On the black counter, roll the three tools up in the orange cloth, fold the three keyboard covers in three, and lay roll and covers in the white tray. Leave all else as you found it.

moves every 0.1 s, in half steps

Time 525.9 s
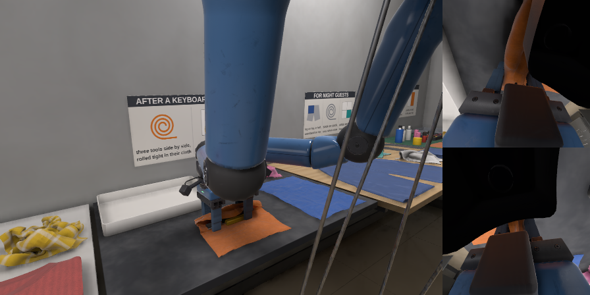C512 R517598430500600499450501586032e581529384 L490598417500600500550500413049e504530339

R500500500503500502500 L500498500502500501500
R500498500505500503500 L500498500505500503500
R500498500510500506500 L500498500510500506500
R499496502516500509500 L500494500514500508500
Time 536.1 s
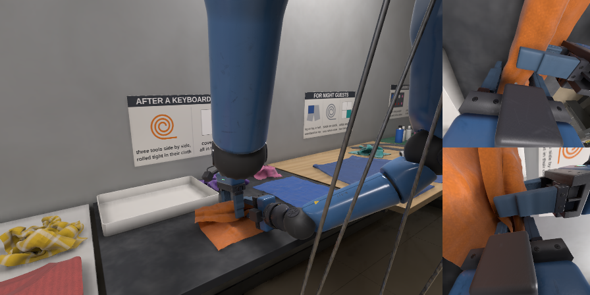C512 R517588431450518585491402515032e610532368 L508593424507599488550486414060e507525352

L500508500500500500497
L500506500
L500502500500500500497
hold
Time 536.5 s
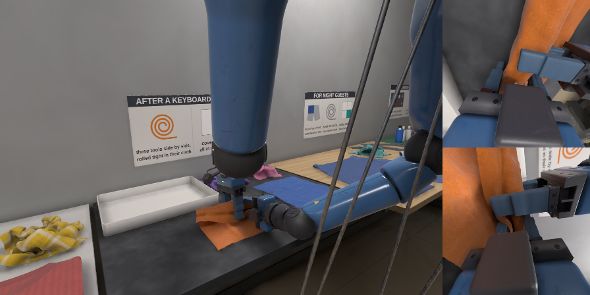C512 R517588431450518585491402515033e610532368 L508594424507599488550486414054e507525352

L500500500500500500497
hold
L500500500500500500497
hold
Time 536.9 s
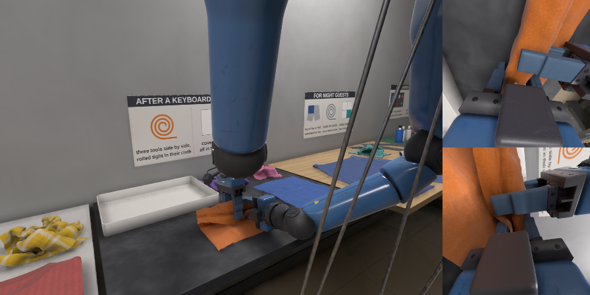C512 R517588431450518585491402515032e610532368 L508595424507599487550486414048e507525352

L501498498500500500497
hold
hold
L500500500500500500497
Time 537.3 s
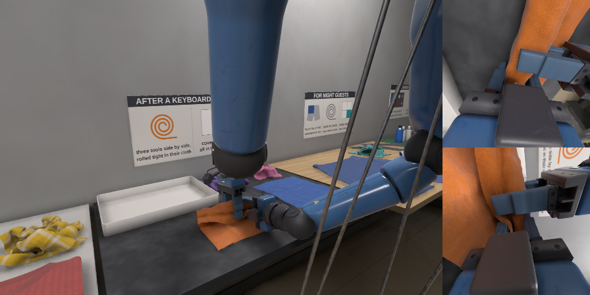C512 R517588431450518585491402515033e610532368 L508594424507599487550486414045e507525352

hold
L500500500500500500497
hold
L500498500500500500497
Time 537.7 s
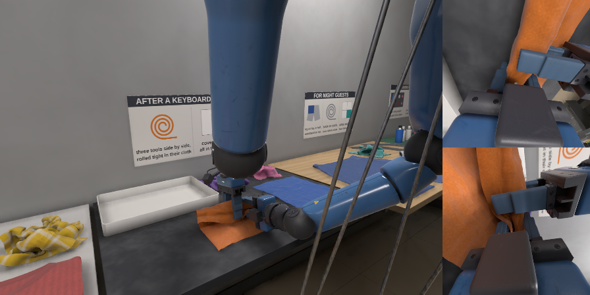C512 R517588431450518585491402515032e610532368 L508594424507599487549486414039e507525352

hold
L500500500500500500497
hold
hold
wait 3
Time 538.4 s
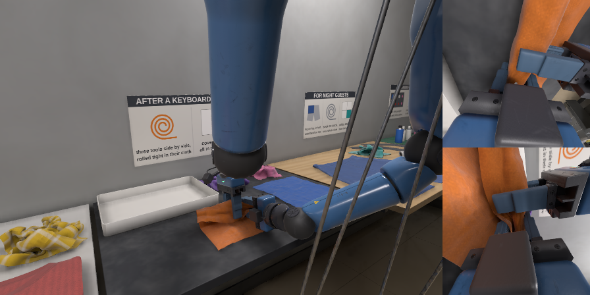C512 R517588431450518585491402515033e610532368 L508594424507599487549485414036e507525352

hold
R500496500500500500517
R500494500
R500494500
R501494498
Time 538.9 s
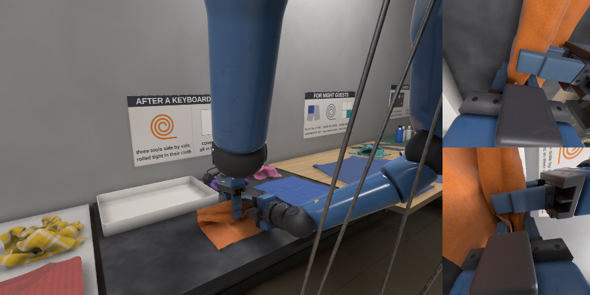C512 R517588431450518585490402515033e611532368 L508594424507599487549485414036e507525352

R501494498
L500500500500500500497
hold
hold
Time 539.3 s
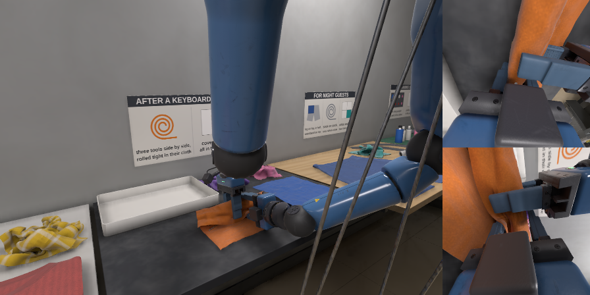C512 R517587431450518585490402515050e611532367 L508594424507599487549485414035e507525352

hold
hold
L501500498500500500497
hold
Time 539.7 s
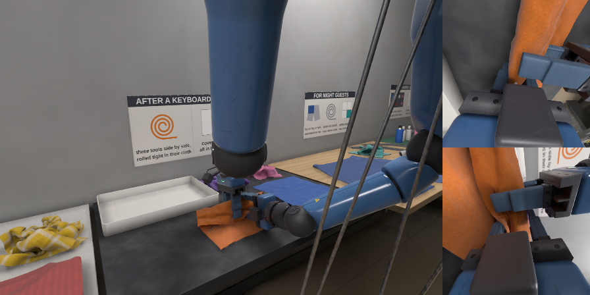C512 R517587431450518585490402515050e611532367 L508594424507599487549486414032e507525352

hold
hold
R502498497
R505496491
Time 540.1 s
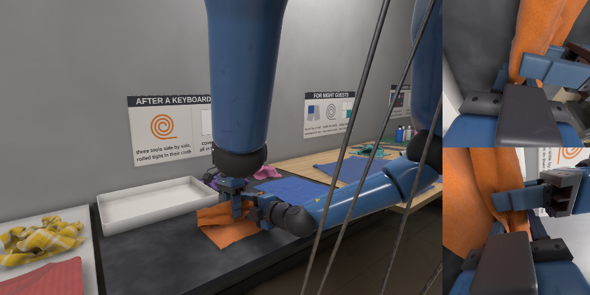C512 R517587431450518585490402516050e611532367 L508594424507599487549486414032e507525352

R511494481 L501502498
R519494472 L501502498500500500497
R526494467
R527492465 L500498500
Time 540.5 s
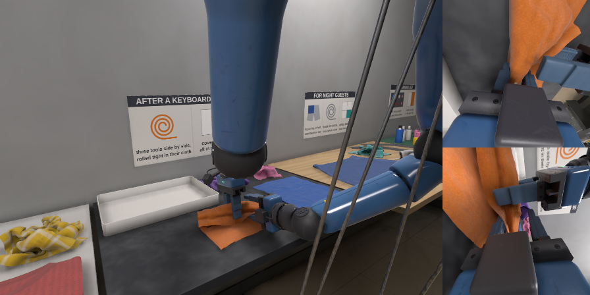C512 R521586425450518585491402515050e616532368 L508595423507599487549486414030e507525352

R530492471498500499500
R532490484497500498500
R535490500493502496500 L500500500500500500497
R538490510491500495500
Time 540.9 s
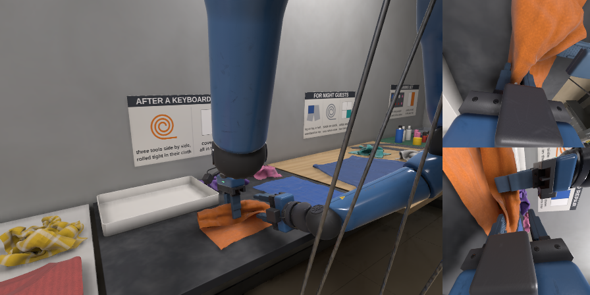C512 R527584421451521585489402518050e625530368 L508594424507599487549486414025e507525352

R540488519490500494500 L500500500500500500497
R540488523490500494500
R536488521490500494500 L500498500500500500497
R531490518491500495500
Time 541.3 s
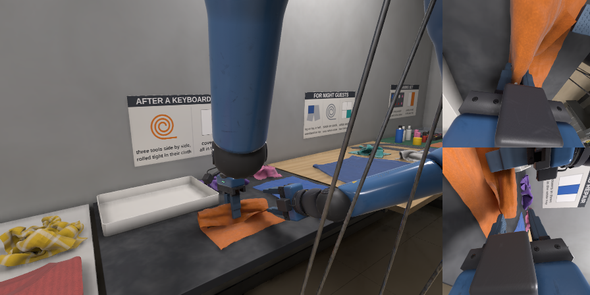C512 R537582426452531582484405527050e634527362 L508594424507599487549486414022e507525352

R520492514495500497500 L500500500
R511496509
R505498503498502499500
hold
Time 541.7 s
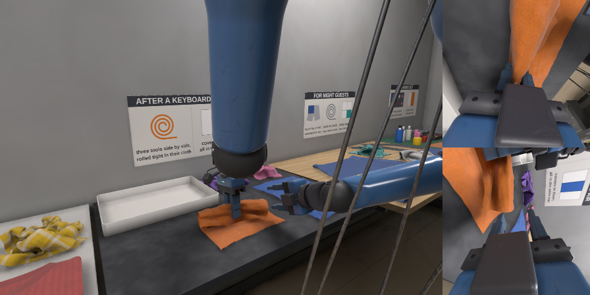C512 R540581428453534582483406529050e636525359 L508594424507599487549486414022e507525352

hold
hold
R503500502496500500540
R506500506491498499540
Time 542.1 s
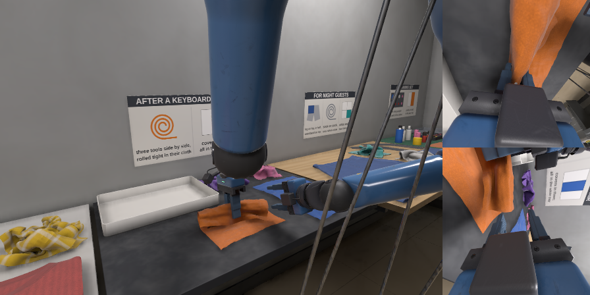C512 R540581428453535581483407531050e636525359 L508594424507599487549486414022e507525352

R510498510485498498540
R514496515478498499540
R516496516475498499540
R514496515476498498532
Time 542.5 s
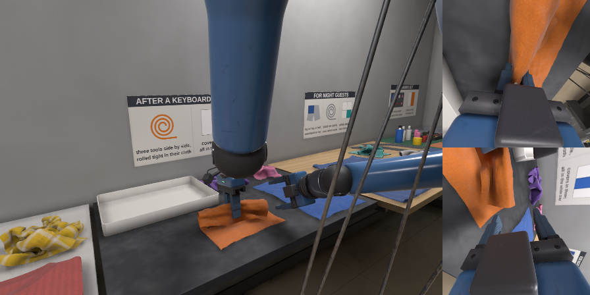C512 R543580431453548574481413545077e635524350 L508594424507599487549486414022e507525352

R512494516476498498500
R513494517476498498500
R513496517473496498500
R512498516470494499500
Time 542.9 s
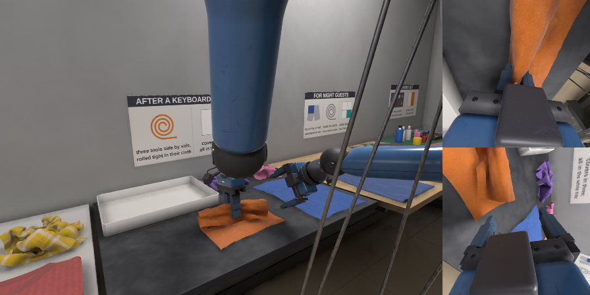C512 R546579435453562563479423560094e628525342 L508594424507599487549486414022e507525352

R510500515469492498500
R504506516468490500500
R500510516467488504500
R500514516467488504500
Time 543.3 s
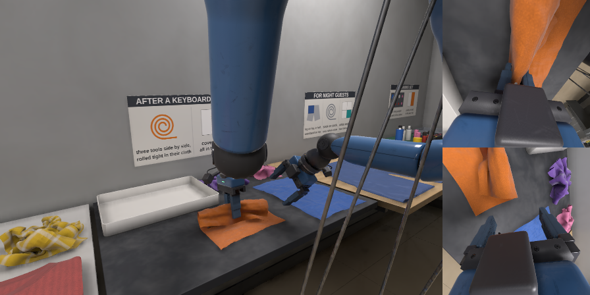C512 R547580438448574542475439575094e615528344 L508594424507599487549486414022e507525352

R498516515467488504500
R498516515467488504500
R499514513467486504500
R499514513467486504500
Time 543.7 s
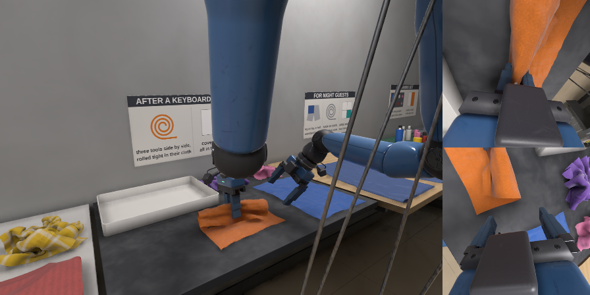C512 R547584442442580518469458585094e606532356 L508594424507599487549486414022e507525352

R500512516467488504500
R500512516467488504500
R501512514469486505500
R501510514470488503500
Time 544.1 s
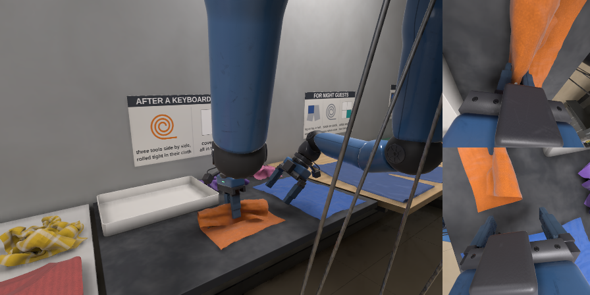C512 R547586445439579495462476590094e601533372 L508594424507599487549486414022e507525352

R499508513473490503500
R499506509480492502500
R501504505487494502500
R501502503493496500500
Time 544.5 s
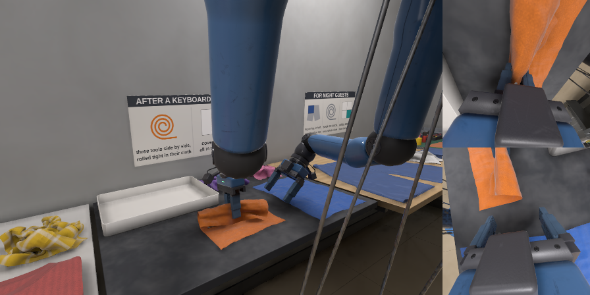C512 R547588448438574476456492589094e599532384 L508594424507599487549486414022e507525352

hold
hold
hold
L500502500
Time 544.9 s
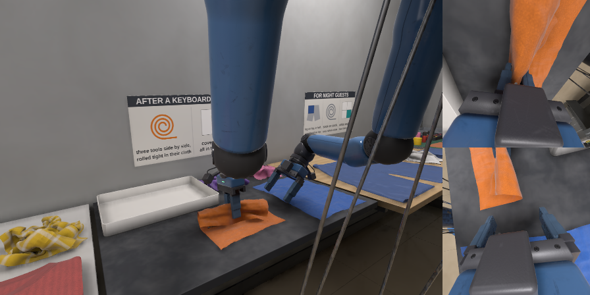C512 R547588448438574474455494589094e598531386 L508594424507599487549486414022e507525352

L500504500
L501506498
L501508498
L499508497
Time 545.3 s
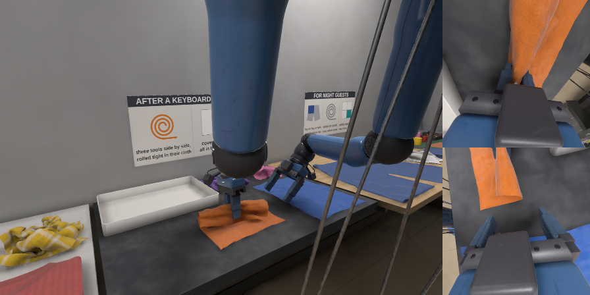C512 R547588448438574474455493589094e598531385 L508595424507599487549486414023e507525352

hold
hold
hold
L501506498500500500508
